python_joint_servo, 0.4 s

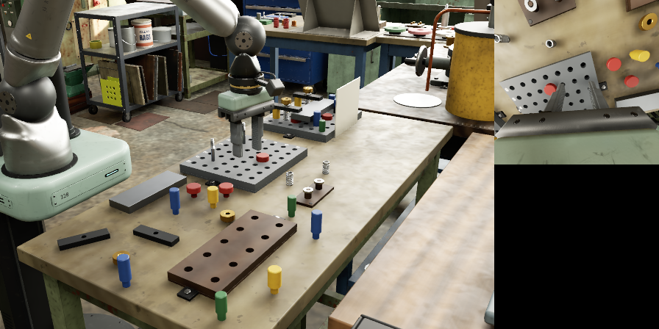R joints -7 24 17 107 -9 51 42, 490 177 74, 0 0 -100, -23 -97 0, 43. Torso joints 462. Base. Camera 1055 -666 483, -51 76 -40, 83 55 -2
arm.servo_j([-0.129, 0.412, 0.304, 1.865, -0.157, 0.886, 0.739])
arm.gripper.move(0.043)
torso.move(0.462)
base.move(0.000, 0.000, 0.000)

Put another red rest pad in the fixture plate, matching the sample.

arm.servo_j([-0.036, 0.364, 0.223, 1.920, -0.104, 0.865, 0.798])
arm.gripper.move(0.041)
